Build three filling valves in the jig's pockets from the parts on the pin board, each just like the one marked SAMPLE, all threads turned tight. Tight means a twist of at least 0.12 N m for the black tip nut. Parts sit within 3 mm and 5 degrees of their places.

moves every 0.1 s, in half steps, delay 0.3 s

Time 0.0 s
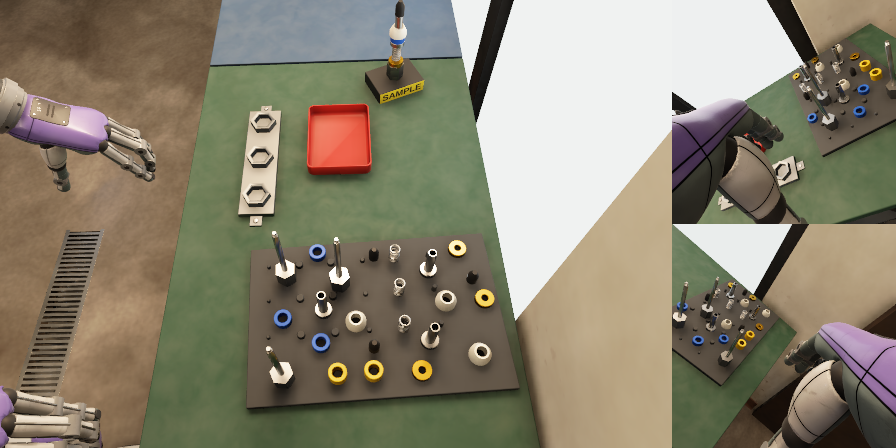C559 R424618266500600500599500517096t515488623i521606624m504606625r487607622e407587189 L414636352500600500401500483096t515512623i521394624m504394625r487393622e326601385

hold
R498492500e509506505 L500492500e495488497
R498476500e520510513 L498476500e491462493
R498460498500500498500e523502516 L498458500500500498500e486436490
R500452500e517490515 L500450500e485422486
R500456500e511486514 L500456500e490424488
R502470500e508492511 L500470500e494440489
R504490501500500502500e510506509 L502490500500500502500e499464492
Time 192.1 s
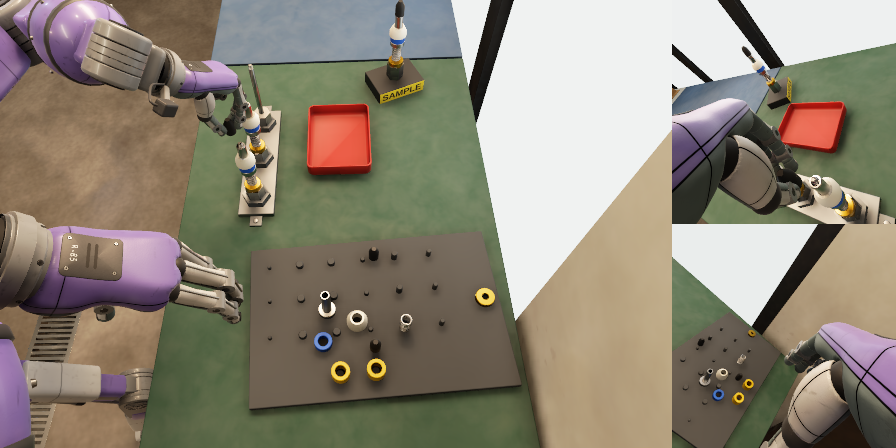C559 R456607294500600500598500518096t515488623i521606624m504606625r487607622e446587221 L450649388500600500429500430010t515466624i523441626m506441625r490457556e373620414

hold
L504500497
L507500495
L511504492
L510506490
L509508490
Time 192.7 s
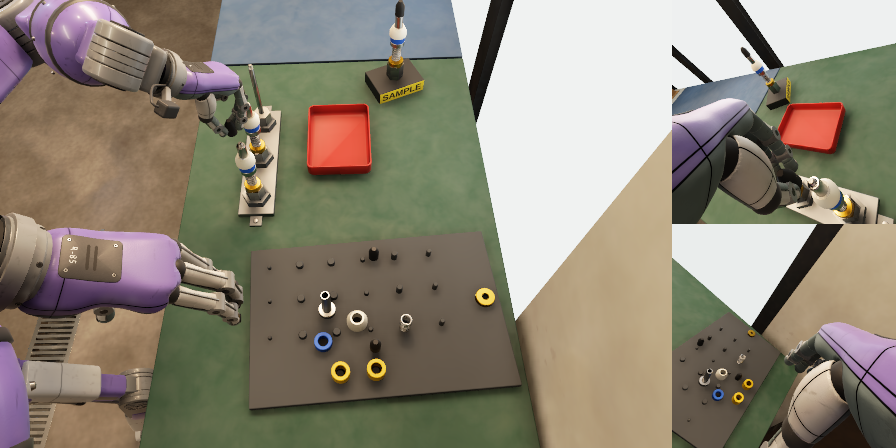C559 R456607294500600500598500517096t515488623i521606624m504606625r487607622e446587221 L451649387500600500428500430010t515466624i523441626m506441625r490457556e374620414

L507510495
L504512497
L502514500
L500514500
L500514500
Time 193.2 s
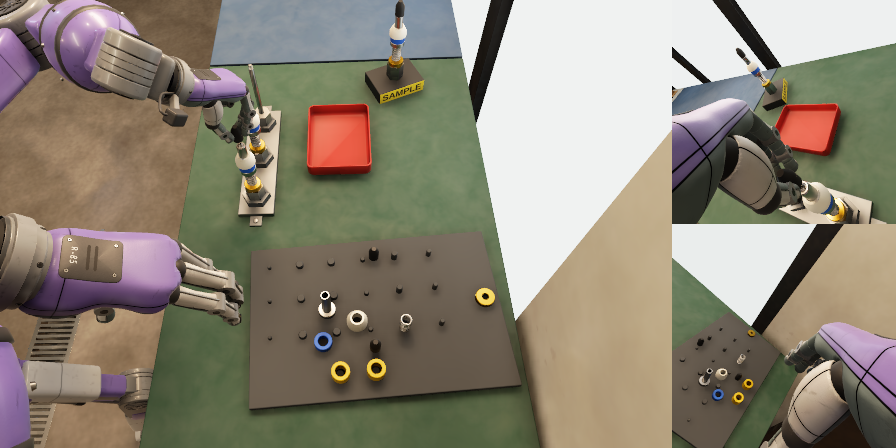C559 R456607294500600500598500517096t515488623i521606624m504606625r487607622e446587221 L453652385500600500428500430010t515466624i523441626m506441625r490457556e377622413

hold
hold
hold
L498500500500508500500
L498500498500520500500
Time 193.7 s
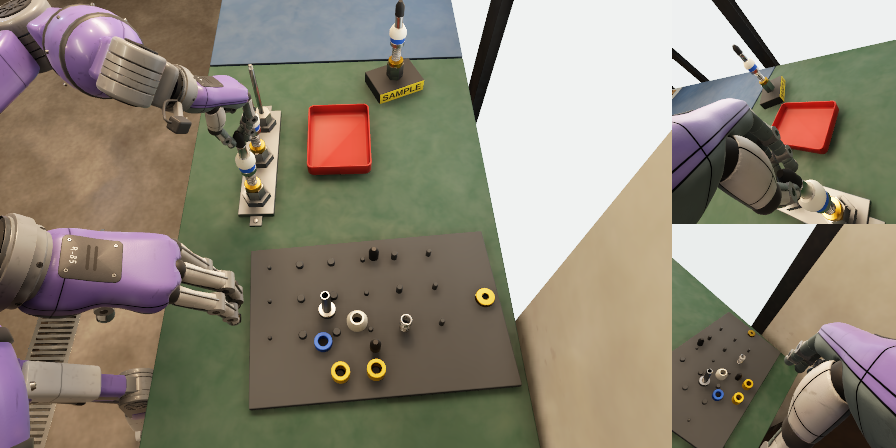C559 R456607293500600500598500517096t515488623i521606624m504606625r487607622e446587221 L453654385500600500428500430010t515466624i523441625m506442625r490457556e376623413

L498502498500552500500
L498502500500584500500t499489496m500504498
L496502503500600500500
L498502502500602500500
L500500502498602500500
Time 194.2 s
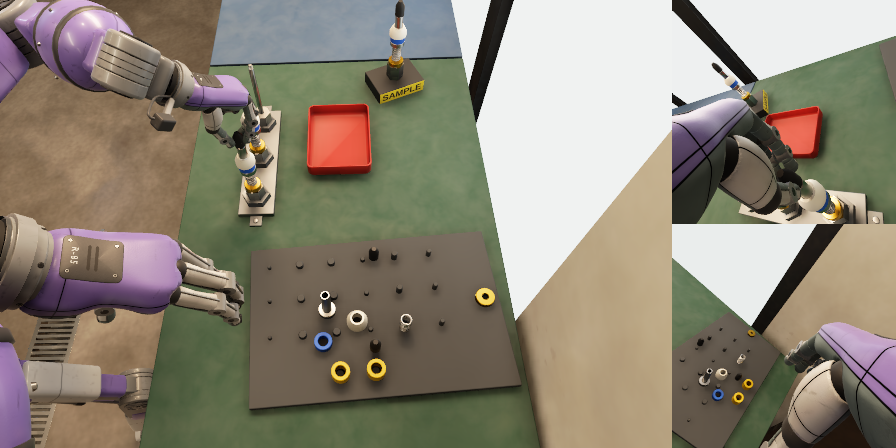C559 R456607293500600500598500517096t515488623i521606624m504606625r487607622e446587221 L453654385500600500409500459010t515466624i524441625m506442625r490457556e367620415

L500500502498604500500
L500500502500602498500
L502500502500596498500
L502500500500562498500
L500500500500526500500
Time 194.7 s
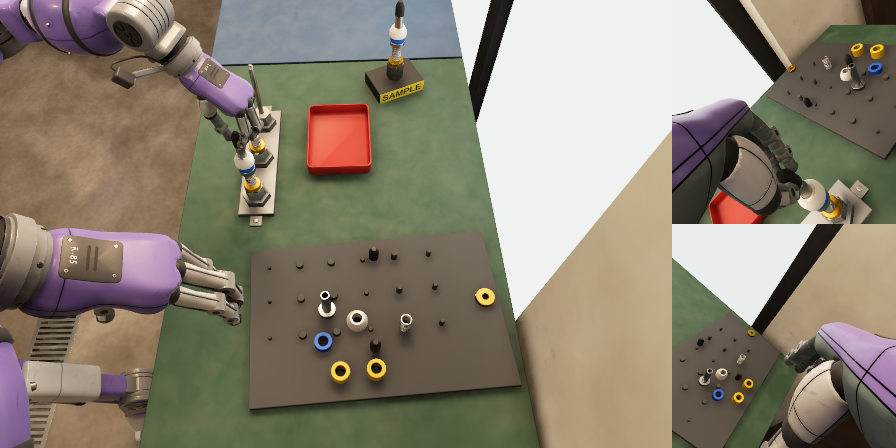C559 R456607294500600500598500517096t515488623i521606624m504606625r487607622e446587221 L453654385500600500412500548010t515466624i523441625m506442625r490457556e362618415

L498500500
Le498494500
hold
hold
L500500500500494500500t500492498i499505499m500503499
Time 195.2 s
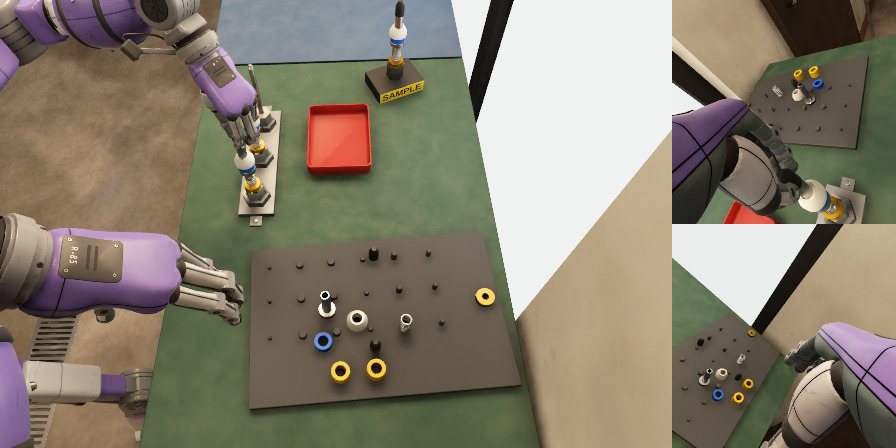C559 R456607293500600500598500517096t515488623i521606624m504606625r487607622e446587221 L453654385500600500429500570010t515466624i523441625m506442625r490457556e367621415

L500500500500486500500t500497500i500502500m500501500
L498500500500464500500t500501500i500499500m500499500
L498500500500442500500t500501500i500498500m500499500
L498502500500420500500t501502500i500498500m500498500
L500500498500406500500t501502500i500497500m500498500
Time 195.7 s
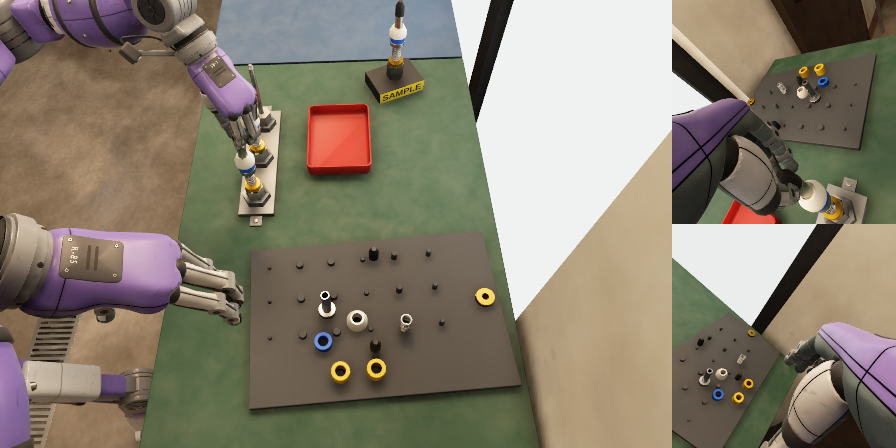C559 R456607294500600500598500517096t515488623i521606624m504606625r487607622e446587221 L453654385500600500424500565011t514467625i524441626m506441625r490457556e366620415

L501500496500398500500t501504500i500495500m500495500r500501502
L502500498500392500500r500501505
L504498499500390498500m500496500r500503506
L504498499500390498500m500498500r500502506e587524487
L504498499500388500500r500501505
